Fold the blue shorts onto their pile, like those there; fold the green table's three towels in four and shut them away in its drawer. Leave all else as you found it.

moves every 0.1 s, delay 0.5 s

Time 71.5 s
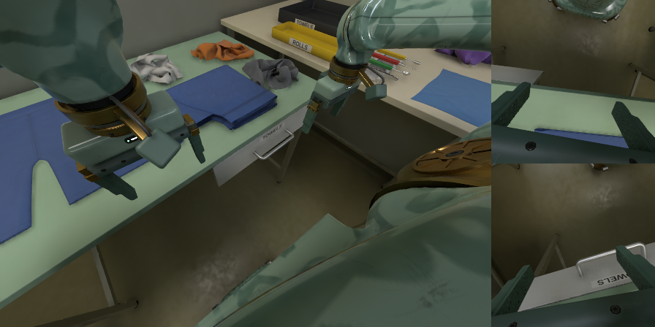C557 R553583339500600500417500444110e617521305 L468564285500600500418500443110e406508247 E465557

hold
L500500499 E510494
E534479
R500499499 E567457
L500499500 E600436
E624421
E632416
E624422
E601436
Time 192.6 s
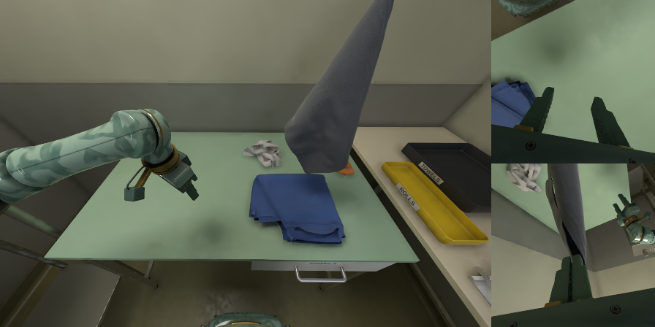C546 R562499345434571525465500406001e604517288 L461597319510599513419500558051e386558288 E500545

hold
hold
B500500500
hold
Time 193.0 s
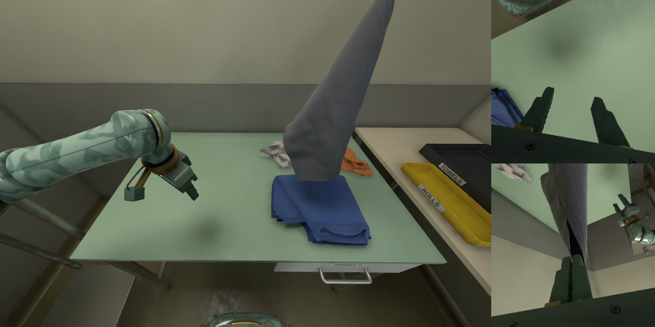C546 R562499345434571525465500406001e606517288 L461597319510599513419500558051e388558288 E500545

E500491
E500477
E500468
E500474
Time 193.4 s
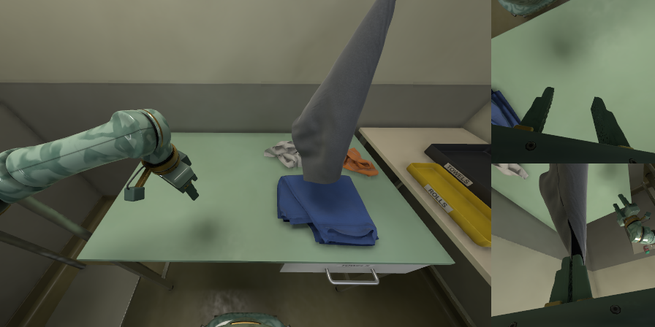C546 R562499345434571525465500406001e606517288 L461597319510599513419500558051e388558288 E500545

hold
hold
hold
hold
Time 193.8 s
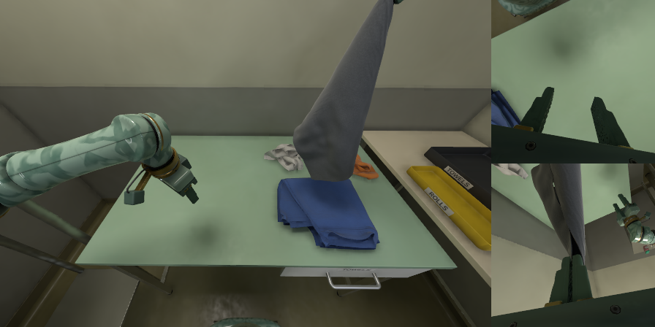C544 R562500345434571525465500406001e607518288 L461598319510599513419500558051e389558288 E500543

hold
hold
hold
hold
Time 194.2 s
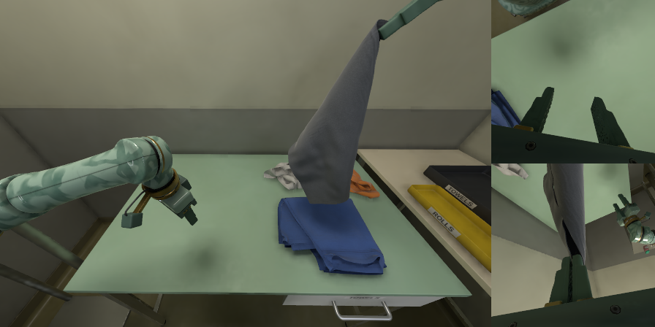C539 R562502344434571525465500406001e607520287 L461600318509599513419500558051e389560287 E500538

hold
hold
hold
hold
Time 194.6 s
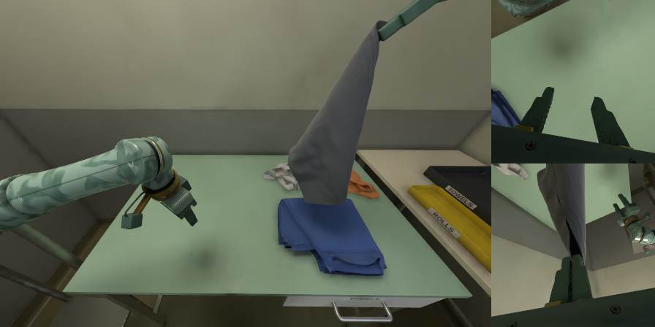C539 R562502344434571525465500406001e606520287 L461600318509599513419500558051e388560287 E500538

R495500498503495498500 L501494504502504497500
R490501497506491496500 L502488508504508494500
R486502497507489496500 L502485509505509492500
R487501497507489496500 L503486509505509492500
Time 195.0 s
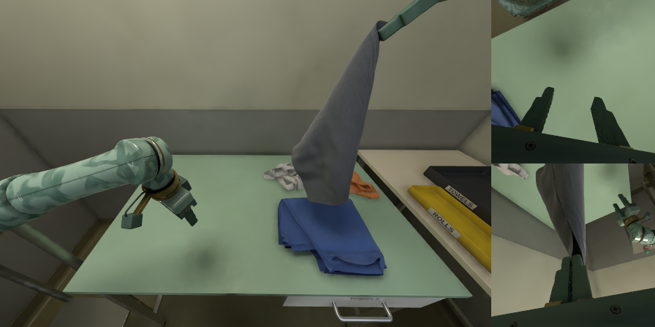C539 R562502344434571525465500406001e606520287 L461600318509599513419500558051e388560287 E500538

R488501497507489496500 L503486509505509492500
R488502498508489496500 L503486509505509493500
R488502498508489496500 L503485510505509493500
R488501497507490495500 L503486510505509492500
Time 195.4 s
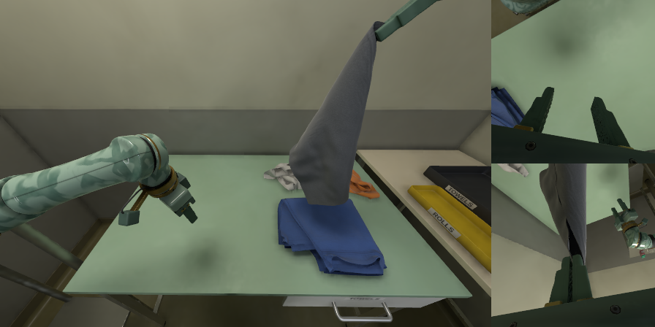C539 R560502344434572524471505404001e605520288 L461597320514598515422502563051e387561286 E500538

R488501497507490495500 L503486509505510492500
R487501497507489496500 L503486509505510492500
R487502497507489496500 L503486509504509492500
R488502497507489496500e495499502 L503486509504509492500
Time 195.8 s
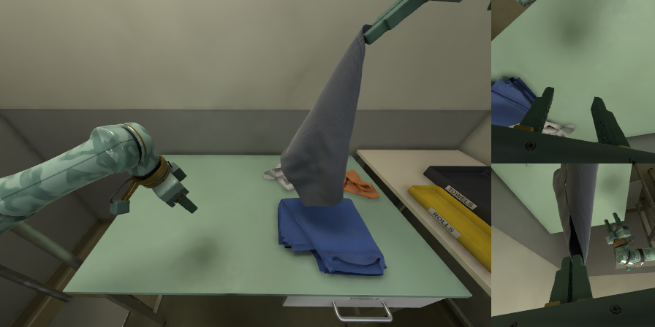C539 R554503343435573521487517402001e603521290 L463591324528594519432505573051e385562283 E500538

R488502497508489495500e495498502 L503485510505509493500
R488501497508489495500e493499503 L503485510505509493500
R488501497507489496500e494498503 L503485509505509492500
R488502497507490496500e496497501 L503487509505509492500e505508500
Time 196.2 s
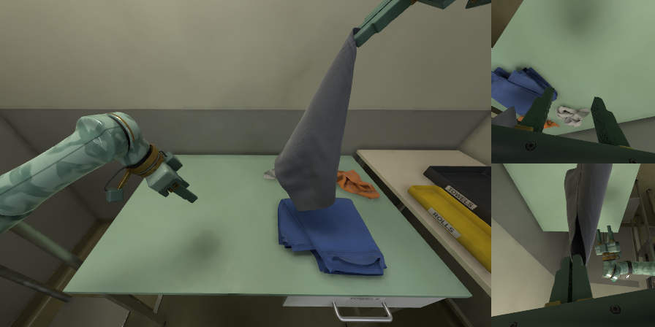C539 R549504342437575519504528404001e599521292 L464585328541589521444507582051e384564282 E500538

R488501497507490496500 L503486509505509492500e506508502
R488502497507489496500 L504487508504509493500
R488501498507489496500 L503485510505509493500
R488502497507489496500 L503486510505509492500
